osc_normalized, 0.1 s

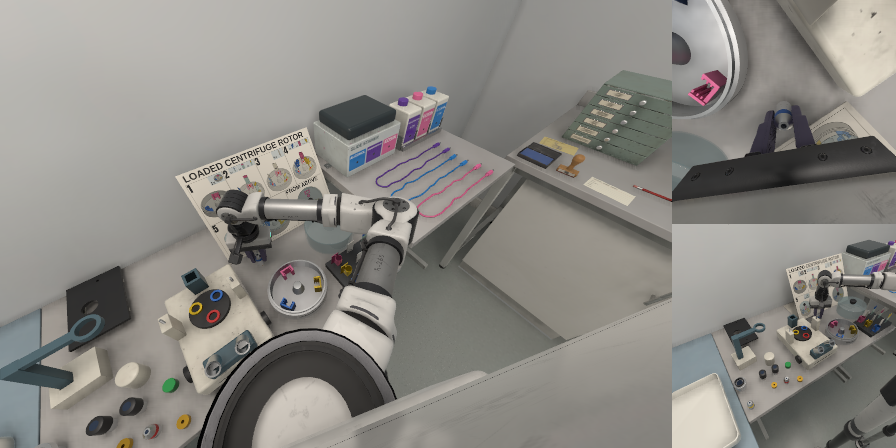R 676 91 827, 0 0 -100, 14 99 0, 22. Base. Head -17 50. Camera 243 -23 1447, 61 -19 -77, -30 -95 0

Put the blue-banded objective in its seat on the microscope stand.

[-0.015, 0.018, 0.129, 0.000, -0.003, 0.091, 0.99, 0.000, 0.000, 0.000, 0.000, 0.000]
